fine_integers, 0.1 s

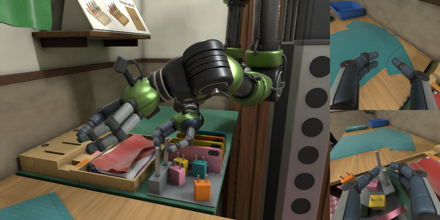R 319 298 94, 48 81 -34, 86 -51 0, 22, tips 0 -21 145, 12 19 146, -12 19 146. L 427 517 200, 73 47 -50, 54 -84 0, 30, tips 0 24 146, 12 -23 147, -12 -23 147. Base. Camera 251 914 350, 10 -96 -25, -99 -11 -1
31860,29780,9410,-19025,-10893,-13305,2245,0,-2060,14515,1152,1859,14632,-1151,1930,14638,42729,51727,20009,-24007,-7042,-13905,2978,0,2393,14564,1151,-2298,14659,-1152,-2294,14671,0,0,0

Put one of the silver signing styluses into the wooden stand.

31739,29626,9399,-18862,-10911,-13348,2272,0,-2044,14514,1151,1802,14643,-1151,1943,14633,42738,51742,20001,-24001,-7038,-13912,2994,0,2315,14557,1151,-2240,14649,-1152,-2237,14661,-3,-6,-1
